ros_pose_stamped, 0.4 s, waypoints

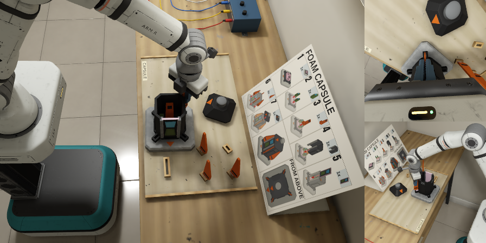R 590 31 121, -1 -1 -100, 72 -69 0, 3. Base. Camera 531 -489 911, 5 48 -87, 100 -3 4
pose: {position: {x: 0.5902, y: 0.0312, z: 0.1206}, orientation: {x: 0.920, y: 0.393, z: -0.009, w: 0.004}}
gripper: {position: 0.0027}
base: {forward: 0.0000, left: 0.0000, turn_left: 0.000}

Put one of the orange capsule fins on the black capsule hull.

pose: {position: {x: 0.5900, y: 0.0312, z: 0.1108}, orientation: {x: 0.920, y: 0.393, z: -0.006, w: 0.001}}
gripper: {position: 0.0000}
base: {forward: 0.0001, left: 0.0000, turn_left: 0.000}
